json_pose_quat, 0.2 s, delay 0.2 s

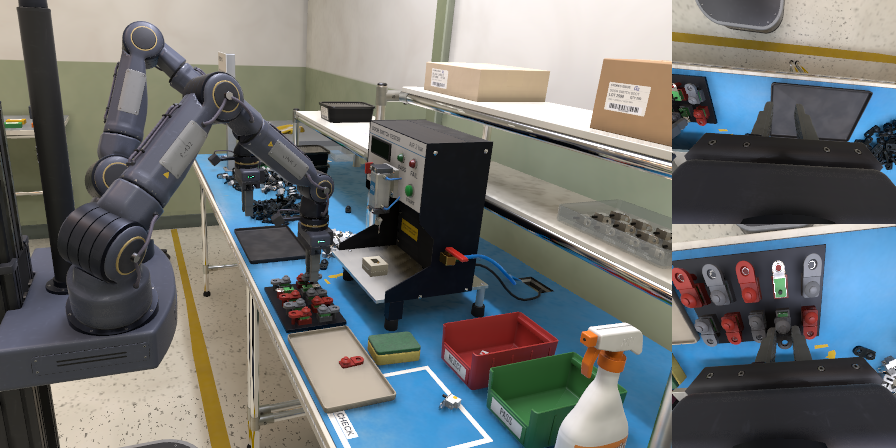R 499 16 64, 0 0 -100, -2 100 0, 21. L 389 272 153, 0 0 -100, -2 100 0, 30. Base. Camera 139 -1120 622, 32 88 -34, 94 -33 5
{"right": {"position": [0.499, 0.016, 0.064], "rotation": [0.001, 0.009, -1.000, -0.001], "gripper": 0.021}, "left": {"position": [0.389, 0.272, 0.153], "rotation": [0.002, -0.009, 1.000, 0.000], "gripper": 0.030}, "base": [0.000, 0.000, 0.000]}

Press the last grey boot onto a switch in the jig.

{"right": {"position": [0.498, 0.016, 0.044], "gripper": 0.000}}
